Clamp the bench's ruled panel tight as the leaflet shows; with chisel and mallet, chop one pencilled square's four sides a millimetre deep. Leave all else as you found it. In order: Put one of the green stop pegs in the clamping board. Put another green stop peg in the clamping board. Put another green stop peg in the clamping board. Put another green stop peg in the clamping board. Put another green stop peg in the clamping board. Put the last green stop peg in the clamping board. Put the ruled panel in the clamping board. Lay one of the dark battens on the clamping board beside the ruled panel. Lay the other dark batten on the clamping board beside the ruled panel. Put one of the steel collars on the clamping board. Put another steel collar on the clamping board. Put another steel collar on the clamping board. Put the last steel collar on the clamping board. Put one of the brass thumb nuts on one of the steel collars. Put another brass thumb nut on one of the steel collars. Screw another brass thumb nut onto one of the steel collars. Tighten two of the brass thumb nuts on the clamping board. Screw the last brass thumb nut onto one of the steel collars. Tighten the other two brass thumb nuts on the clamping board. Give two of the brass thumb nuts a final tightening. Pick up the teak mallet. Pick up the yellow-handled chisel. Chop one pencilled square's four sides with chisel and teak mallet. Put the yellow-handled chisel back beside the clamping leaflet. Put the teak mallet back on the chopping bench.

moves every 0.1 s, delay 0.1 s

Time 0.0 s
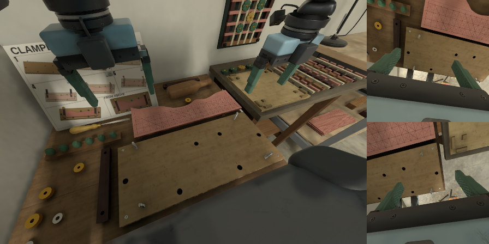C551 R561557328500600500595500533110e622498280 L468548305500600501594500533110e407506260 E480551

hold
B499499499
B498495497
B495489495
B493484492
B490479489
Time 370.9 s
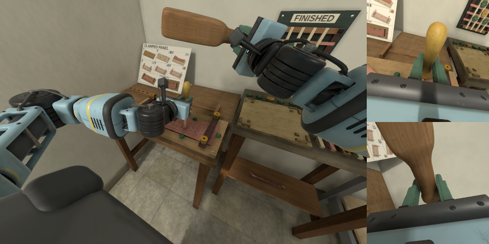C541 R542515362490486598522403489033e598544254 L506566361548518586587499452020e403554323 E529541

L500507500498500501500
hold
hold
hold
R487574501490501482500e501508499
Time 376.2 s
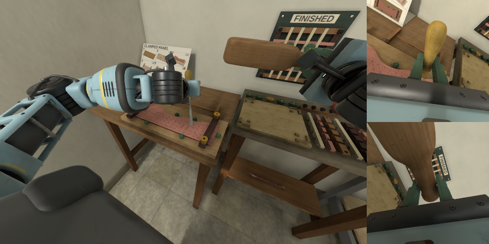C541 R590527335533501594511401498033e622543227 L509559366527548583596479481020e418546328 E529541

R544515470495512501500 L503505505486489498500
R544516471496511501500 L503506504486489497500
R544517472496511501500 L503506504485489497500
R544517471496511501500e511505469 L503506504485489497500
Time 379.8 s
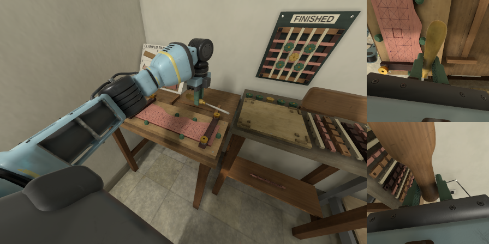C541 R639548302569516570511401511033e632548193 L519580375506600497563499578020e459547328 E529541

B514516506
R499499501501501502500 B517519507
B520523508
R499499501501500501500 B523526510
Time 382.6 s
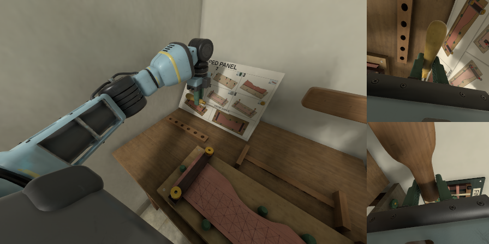C542 R639548301570516570512401511034e632548193 L519581374506600496563499578020e460547328 E529541

hold
hold
R500515501498499498500 L499512500
R501532501495498494500 L498525500
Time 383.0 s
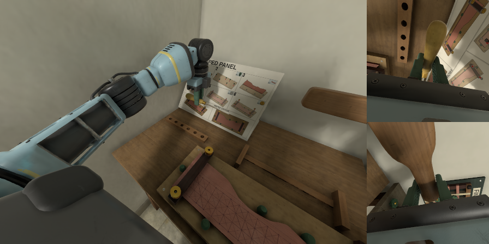C541 R639548301570516570512401511034e632548193 L519581374506600496563499578020e460547328 E529541

R501547502492498492500 L497537500
R501552503491498491500 L497541500
R500554503491497490500e498515504 L497538500
R501551502492497491500e498513504 L498531500
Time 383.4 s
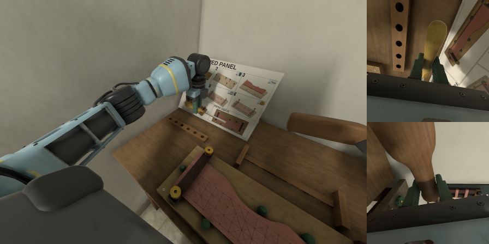C541 R640566303570516570499403523033e631555193 L518595375506600496563499578020e457555328 E529541

R500541501495498495500 L499524499
R500531501497499498500 L500520499
R500521501498500501500 L500514500
R500516501497501504500 L499511500
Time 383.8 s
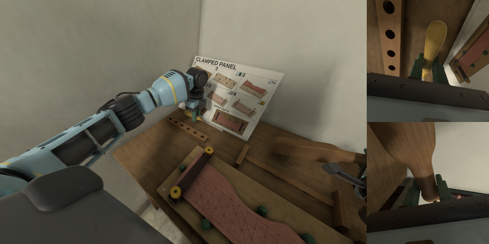C541 R640585303569515570487406532033e630560195 L518606374506600496563499578020e456561328 E529541

R501510501493503508500 L499506500
R502507501487505510500
R502505502485505511500
R502506502485504511500
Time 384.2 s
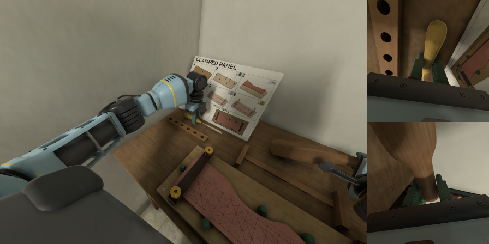C541 R641590304570532563500411545034e630559199 L518610375506600497563499578020e455563327 E529541

R503506501486504512500
R503507501486505512500e498488517
R503507501487505512500
R504508501487504513500
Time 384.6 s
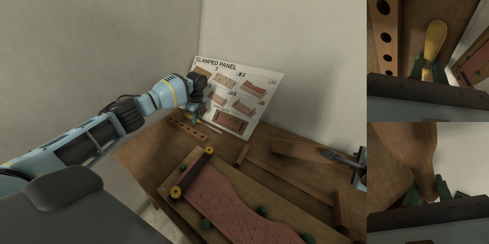C541 R642593305566557549519424562033e630554205 L518609375506600496563499578020e455563327 E529541

R504509501488504514500
R504509501488504513500
R504509501488504513500
R504510500488504514500
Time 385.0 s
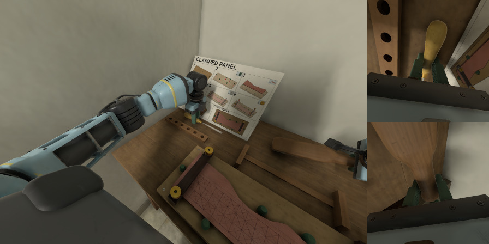C541 R644597305556575535534440573033e628553210 L518609375506600497563499578020e455563327 E529541

R503512500488504515500
R503512500489503515500
R502512500489502514500
R502513500489502514500
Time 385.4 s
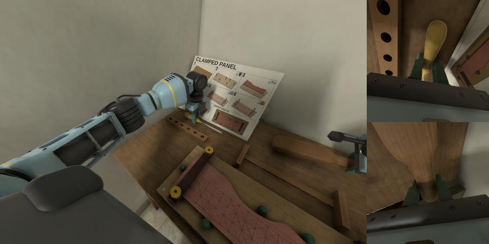C541 R645602305536592516549467580033e625553220 L518609375506600497563499578020e455563327 E529541

R502513500489502514500
R502513501489502514500
R502511501490501512500
R501508500493501509500
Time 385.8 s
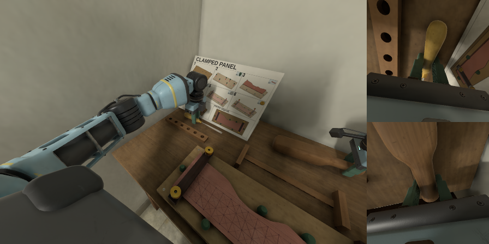C541 R646608305518598501555489583033e620554229 L518609375506600497563499578020e455563327 E529541

R501503500497501505500
R501500500499501501500
hold
hold
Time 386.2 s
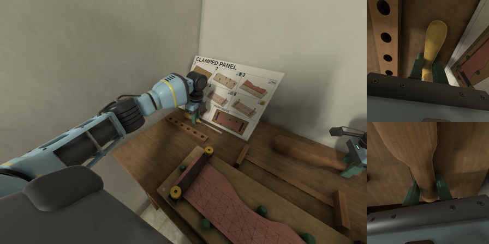C541 R646610305509599494556500583033e616554236 L518609375506600496563499578020e455563327 E529541

R500501500499500499523 L500500500500500500518
hold
hold
hold
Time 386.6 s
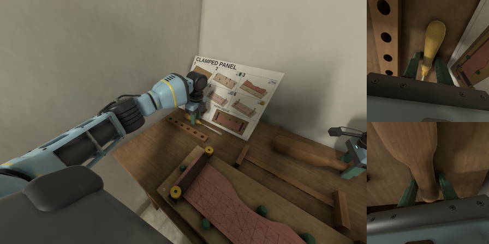C541 R646610305510599493555500583053e616554236 L518609375506600496563499578038e456563327 E529541

R501498499 L500498500
R501489500 L500489500
R500477500 L501477499
R497467497 L501465495e497482503
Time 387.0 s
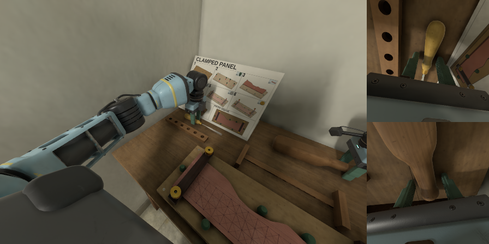C541 R646608305510599493556500583056e616553236 L518607374506600496563499578038e455562327 E529541

R495461493 L501459490
R491459489e510480486 L503459483
R489462486e511481483 L504464477
R490470487 L503471479e493487502
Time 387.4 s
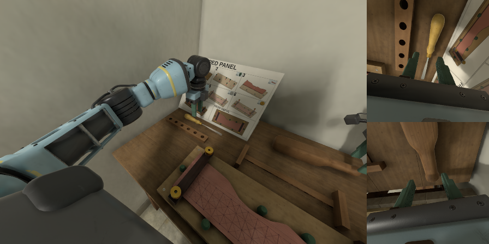C541 R643590302510599494556500583056e620544230 L519589369506600497563499578038e453554329 E529541

R492478491 L502478484e494484502
R495489495 L502490492e498489501
L501497498e500497500
hold
